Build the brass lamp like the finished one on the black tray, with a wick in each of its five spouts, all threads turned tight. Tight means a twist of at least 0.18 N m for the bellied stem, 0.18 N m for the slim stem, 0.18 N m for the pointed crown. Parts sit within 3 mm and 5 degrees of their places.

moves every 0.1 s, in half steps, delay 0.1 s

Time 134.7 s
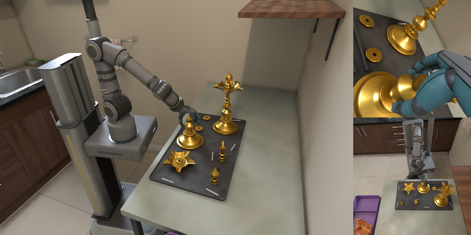C532 R507640452499600501596501528048t513509604i520570606m505570605e420558475

R501498496500352497500
R500500497501352499500
R500500497500352500500e600528437
R499500499500352500500
R500500497500354500500
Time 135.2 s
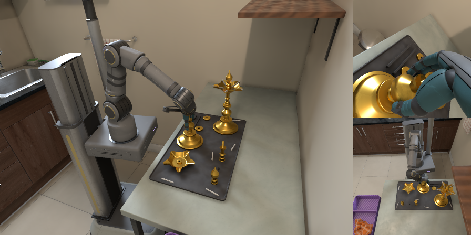C532 R507640451500600500521500598048t513509604i520570606m506570605e441560461

R500500500501354501500
R500500500501354501500
R500500500500354500500
R501498499500380500500
R501498499500424500500
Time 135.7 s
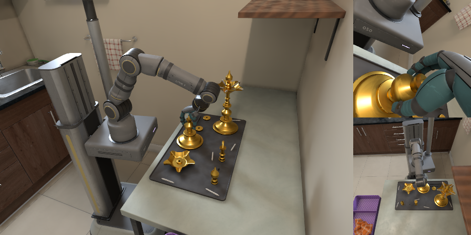C532 R507640451500600500419500559048t513509604i520570606m506570605e458568455

hold
hold
hold
hold
R500500500500504500500t500505500i500496500m500495500
R500500500500508500500
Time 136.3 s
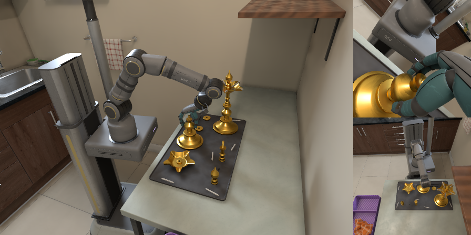C532 R507640451500600500412500547047t513510605i520569606m506569605e459568455

R500500500500520500500t500504500i500496500m500496500
R500500500500540500500i500501500m500500499
R500500500500576500500t501508499i500499499m500498499
R499500499500610500500t501512499i500497499m500496499
R499498499500634500500
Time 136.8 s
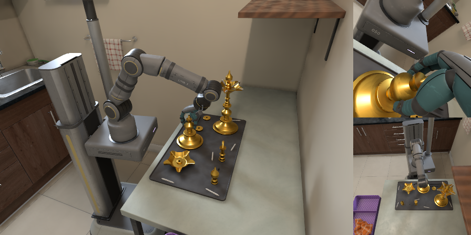C532 R507640451500600500428500569042t512511604i520567605m506566605e458568455

R499498499500642500500t502512499i500495500m500495500
R499498499501646501500
R499500499503646500500
R499500499503646500500i500497500
R499500499500646500500t504510499m499496499
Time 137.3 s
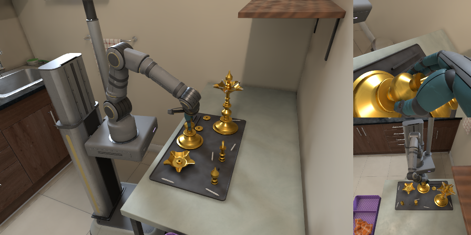C532 R507640451500600500531500595041t510512605i520566605m506565605e441560460

R499500501500646500500t504509499i500498500m499497499
R499500501500646500500t504508499
R499500501501646499500m500498499
R499500501501644499500
R499498501501640499500t503509499m501497499
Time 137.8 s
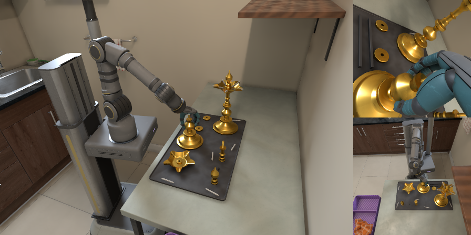C532 R507640451499600500595501530041t511512604i520566606m505565605e424558472

R501496501500634497500t504511499i499496499m501495499
R503496503499632499500i499495499m500494499e512546657
R503496503499636499500
R503500500499642501500
R501504499499646501500t504509499e602630672
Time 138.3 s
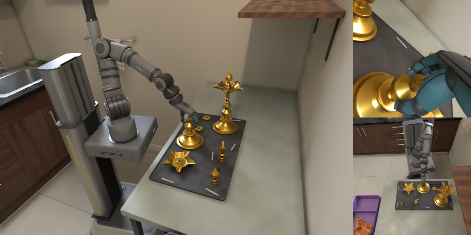C532 R507639451500600501578500438041t511513604i520566605m505566605e419565498

R500506497499648501500t503508499i500496500
R501506499499646501500t502507499m501494499
R500506497499614501500
R500506497499568501500m500495499
Rt505508500i499497500
